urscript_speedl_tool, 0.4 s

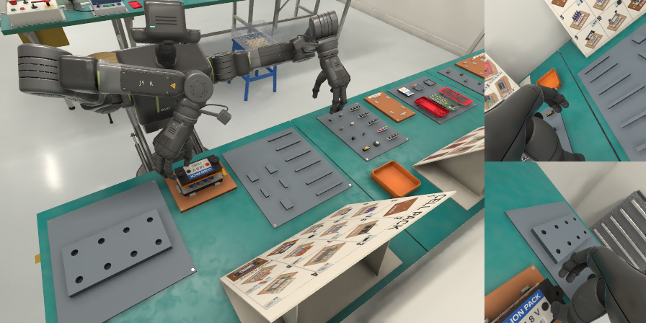R -143 540 444, 0 100 0, -61 0 -79, 38, tips 15 20 124, 24 73 125, 6 73 126, -10 41 65, -21 40 59. L 291 491 700, -1 100 0, -51 0 86, 74, tips 15 -2 124, 24 -91 126, 7 -91 125, -10 -40 66, -21 -39 59. Base. Camera 639, 4 75 66, 100 -5 0

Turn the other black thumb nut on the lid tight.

speedl(in_tool([-0.031, 0.053, -0.032, 0.00, 0.01, -0.63]), a=5) # right
rq_move(153) # right
set_thumb([0.000, 0.000, 0.000]) # right
set_index([0.000, 0.000, 0.000]) # right
set_middle([0.000, 0.000, 0.000]) # right
set_ring([0.000, 0.000, 0.000]) # right
set_little([0.000, 0.000, 0.000]) # right
speedl(in_tool([0.000, 0.000, 0.000, 0.00, 0.00, 0.00]), a=5) # left
rq_move(60) # left
set_thumb([0.000, 0.000, 0.000]) # left
set_index([0.000, 0.000, 0.000]) # left
set_middle([0.000, 0.000, 0.000]) # left
set_ring([0.000, 0.000, 0.000]) # left
set_little([0.000, 0.000, 0.000]) # left
set_base([0.000, 0.000, 0.000])
